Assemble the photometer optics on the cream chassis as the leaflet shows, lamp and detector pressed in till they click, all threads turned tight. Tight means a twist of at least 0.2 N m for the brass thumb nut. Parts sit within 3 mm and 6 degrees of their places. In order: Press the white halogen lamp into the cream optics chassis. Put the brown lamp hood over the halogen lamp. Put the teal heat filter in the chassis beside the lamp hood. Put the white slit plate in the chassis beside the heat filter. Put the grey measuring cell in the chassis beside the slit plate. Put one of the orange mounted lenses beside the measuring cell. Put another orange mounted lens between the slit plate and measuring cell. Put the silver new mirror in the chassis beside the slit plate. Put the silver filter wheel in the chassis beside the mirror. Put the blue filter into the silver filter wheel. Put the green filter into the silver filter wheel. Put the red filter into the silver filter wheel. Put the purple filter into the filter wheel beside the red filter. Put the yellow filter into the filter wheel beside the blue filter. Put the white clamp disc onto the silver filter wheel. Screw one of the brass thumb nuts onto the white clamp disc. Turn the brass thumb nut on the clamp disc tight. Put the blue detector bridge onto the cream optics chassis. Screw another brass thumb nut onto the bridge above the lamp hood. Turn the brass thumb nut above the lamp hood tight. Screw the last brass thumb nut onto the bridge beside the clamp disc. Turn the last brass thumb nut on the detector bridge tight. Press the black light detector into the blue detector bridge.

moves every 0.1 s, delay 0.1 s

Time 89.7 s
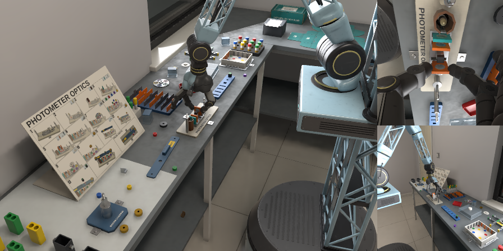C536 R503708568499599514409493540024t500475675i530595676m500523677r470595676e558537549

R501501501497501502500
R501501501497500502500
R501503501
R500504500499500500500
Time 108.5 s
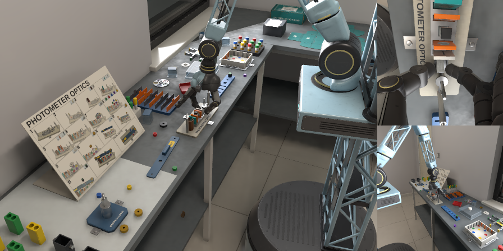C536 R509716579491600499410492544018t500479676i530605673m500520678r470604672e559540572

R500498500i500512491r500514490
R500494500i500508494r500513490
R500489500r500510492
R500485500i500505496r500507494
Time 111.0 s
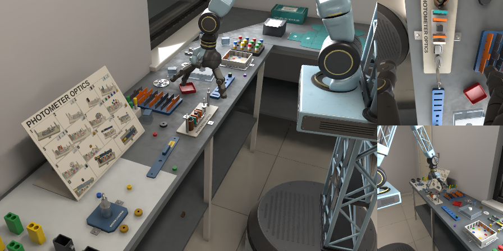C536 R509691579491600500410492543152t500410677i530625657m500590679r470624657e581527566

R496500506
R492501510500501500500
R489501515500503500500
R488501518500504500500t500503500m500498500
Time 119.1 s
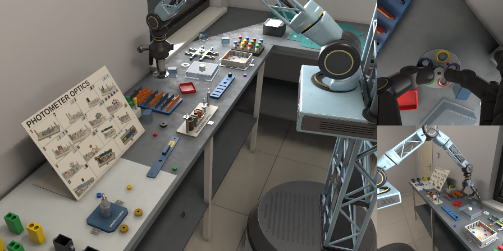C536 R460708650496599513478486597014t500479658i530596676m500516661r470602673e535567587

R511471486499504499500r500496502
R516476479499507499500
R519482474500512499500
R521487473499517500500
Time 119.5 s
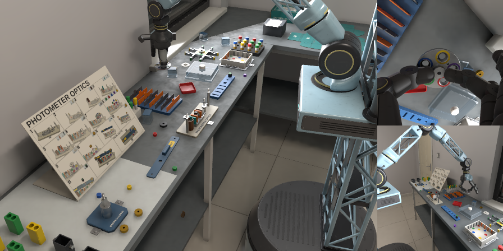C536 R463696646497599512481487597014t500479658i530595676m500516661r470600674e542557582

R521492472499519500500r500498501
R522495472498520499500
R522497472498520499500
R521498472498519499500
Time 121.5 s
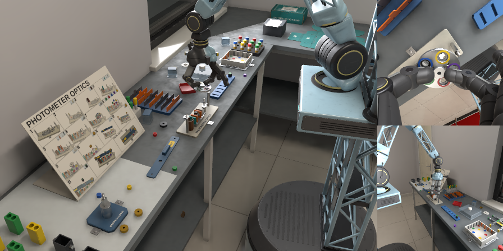C536 R509694586504600502592496540014t500479658i530595676m500516661r470597676e564534542

R503518497
R501514499
R501507500
hold
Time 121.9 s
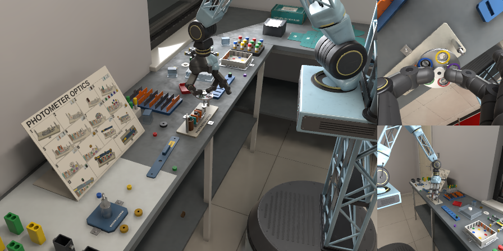C536 R511701584504600501592496538014t500479658i530595676m500516661r470597676e560537543

R500500500
hold
hold
R500500501501500498500
R499501501503500496500
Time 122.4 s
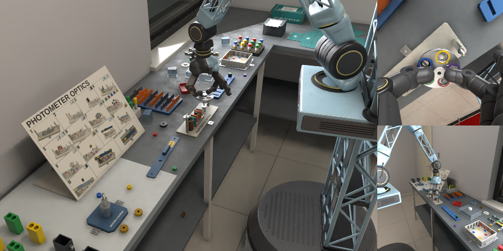C536 R511702584504600501592496538014t500479658i530595676m500516661r470597676e559537543

R498502500503499495500
R498501501503499495500
hold
R500500500501500499500
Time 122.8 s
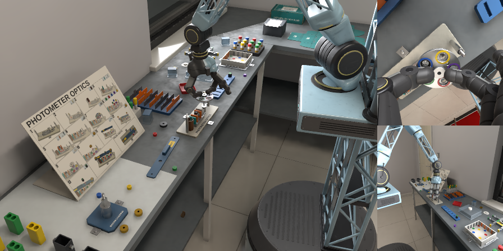C536 R510702585510599505591489539014t500479658i530595676m500516661r470597676e556540539

hold
hold
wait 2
R501501500500501500500
R501504500
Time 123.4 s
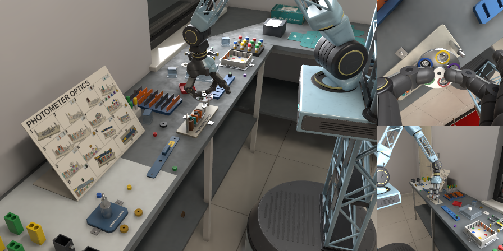C536 R510702585511599506591487539014t500479658i530595676m500516661r470597676e555540538

R501505500
R500505500
R500505500
R500505500
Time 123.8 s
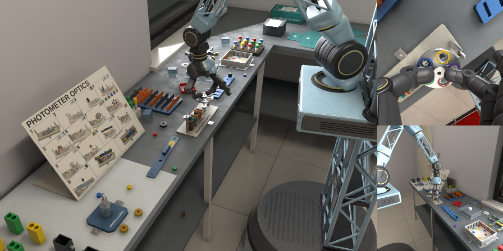C536 R511704585511599506592487538014t500479658i530595676m500516661r470597676e554541538

R500505500
R500505500
R500505500
R500505500
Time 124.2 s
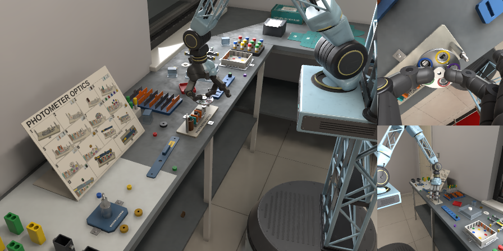C536 R511707585511599506592487538014t500479658i530595676m500516661r470597676e552542538

R500505500
R500505500
R500505500
R501505500
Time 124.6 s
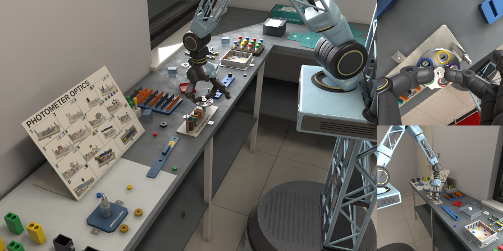C536 R510709585511599506592487538014t500479658i530595676m500516661r470597676e550543538

R501505500
R500505500
R500506500
R500506500
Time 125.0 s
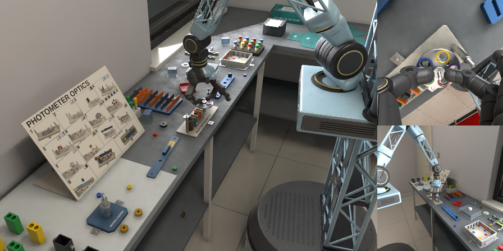C536 R511711585511599506592487538014t500479658i530595676m500516661r470597676e549545539

R500505500
hold
R500500500
hold
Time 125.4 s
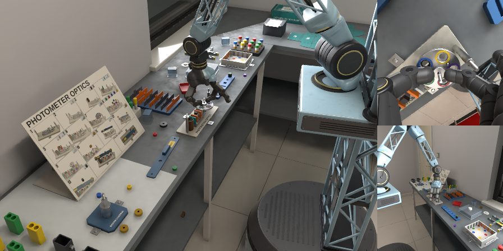C536 R511713585511599506592487538014t500479658i530595676m500516661r470597676e547546539

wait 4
Rt500507496m500488494r500499500
Rt500503499m500495498
Rt500499500m500500501r500501500
Rm500501500r500501500
hold
Rt500498500m500502500
Rt500497500m500503500
Rt500498500i500509496m500504500r500508496
Rt500500499i500517491r500515491
Rt500501500i500517490m500501499r500516490
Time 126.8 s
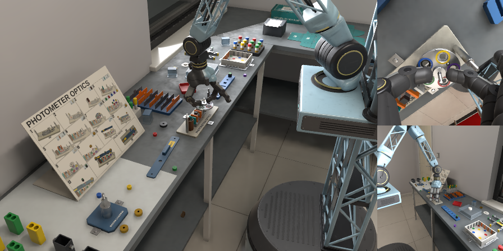C536 R511713585511599506592487538020t500476658i530596675m500519661r470598675e547546539

Ri500516489r500514491
R500495500i500514489r500514490
R500489500i500511492r500510491
R501482500i500507495r500507494
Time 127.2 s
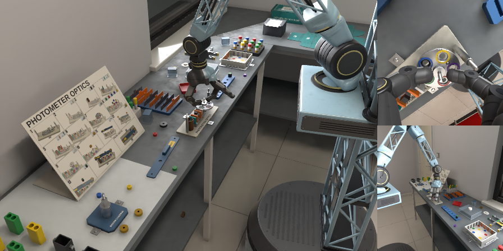C536 R510712585511599506592487538020t500477658i530619661m500520660r470620661e548545539

R500476499i500503497r500505496
R497472497
R494470492i500501499r500502498
R488472484500496500500i500503497r500502498
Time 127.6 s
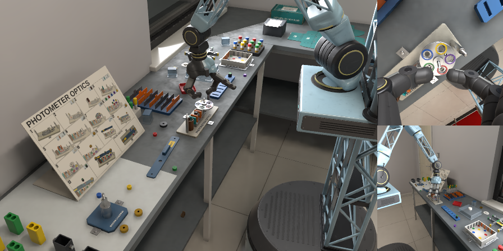C536 R510701584511599506592488538020t500477658i530621661m500520660r470623658e555540537

R482475475500492500500i500503497
R477482468500485500500i500504496r500503497
R475488464500477500500i500503497
R474493464500472500500i500503497
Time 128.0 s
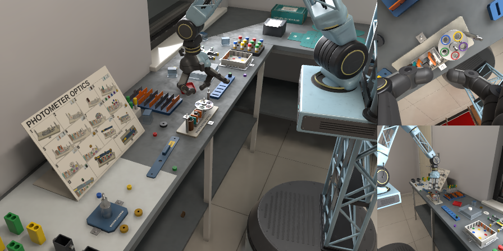C536 R502692573510599507584488552020t500477658i530620661m500520660r470623659e562536532

R475496465499470500500
R476498466499469501500i500503497
R477499467499469501500i500503497
R477500467499470500500i500503497
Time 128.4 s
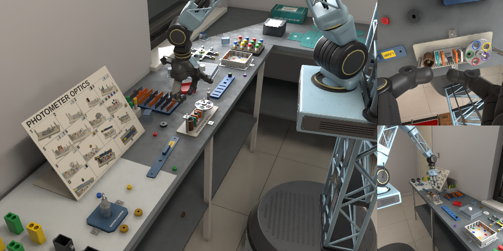C536 R491690558505599510554488584020t500477658i530618663m500520660r470622659e563536528

R476501467499470500500i500503497
R476500467499470501500
R477499467499470501500
R476499467499470500500
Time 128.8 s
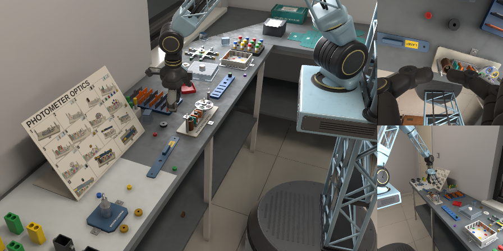C536 R481690544501599511512489599020t500477658i530616665m500520660r470622659e561538526

R475500467499470500500
R476501467499470500500i500506495
R477500468499470500500
R477500468499471500500
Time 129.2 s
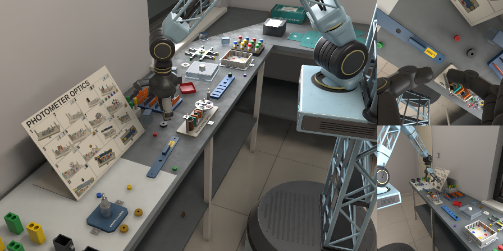C536 R471690530497599510468490594020t500477658i530617664m500520660r470622659e557541526

R477500467499470500500i500505496
R476500467499470500500i500505496
R475500468499470500500i500505496
R476500467499470500500i500504496
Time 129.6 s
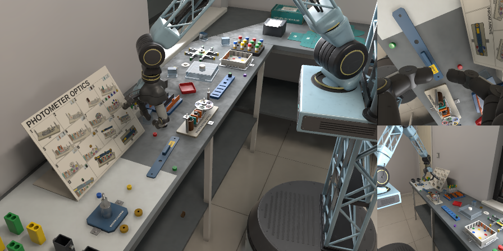C536 R461690516494600507430491571020t500477658i530622660m500520660r470622659e552544526

R477500467499470500500
R477500467499470500500i500503497
R476500468499470500500
R476500468499470500500
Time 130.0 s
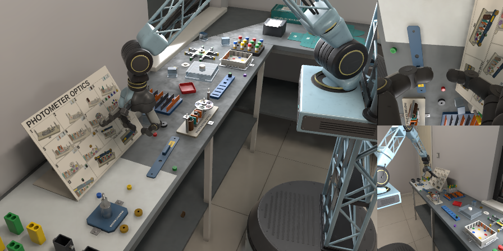C536 R451690502492600503406492534020t500477658i530622660m500520660r470622659e545550527

R476500467499470500500i500504496
R476500467499470500500
R475500467500470500500
R475500467500470500500i500504496
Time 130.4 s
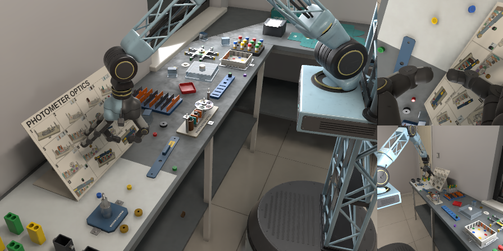C536 R440690488493600499401493490020t500477658i530622660m500520660r470622659e536558527

R476501467500471500500
R476502468500472500500
R477503469499474500500
R479510471499479500500
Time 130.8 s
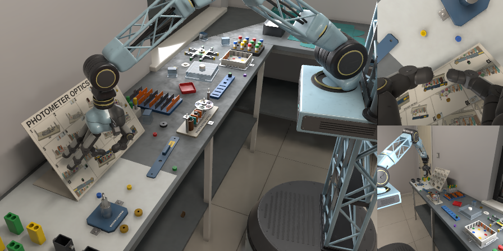C536 R430690474495600497414494450020t500477658i530622660m500520660r470622659e527570525

R482518476500485500500
R487527480500492500500
R490534484499496501500
R494536491
